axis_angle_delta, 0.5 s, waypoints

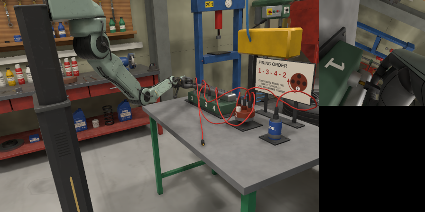R 859 358 129, 91 -30 -27, 32 95 2, 4, tips 24 39 128, 24 69 131, 8 54 75, -14 52 67. Base. Camera -153 -1023 575, 43 85 -32, 88 -47 -8

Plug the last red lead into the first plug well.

position: 0.0 0.0 -0.4; rotation: 0.32 0.95 -0.05 0.1; gripper: 0.0; thumb: 0.1 1.1 -0.4; index: 0.2 -1.1 -0.6; middle: 0.0 0.0 0.0; ring: 0.0 0.0 0.0
base: 0.0 0.0 0.0
